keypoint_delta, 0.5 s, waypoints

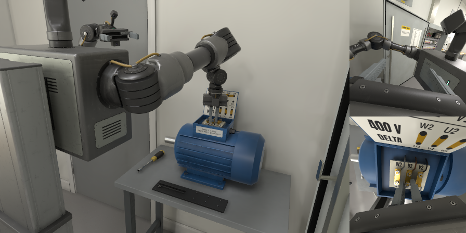R 195 398 1098, 0 100 0, 100 0 -8, 15. L -207 28 1011, 53 7 -85, -85 6 -52, 110. Base. Camera 701, 1 33 94, 100 -2 0

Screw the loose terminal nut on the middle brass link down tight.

R499500499517500469485500533 L500500500 B500500500
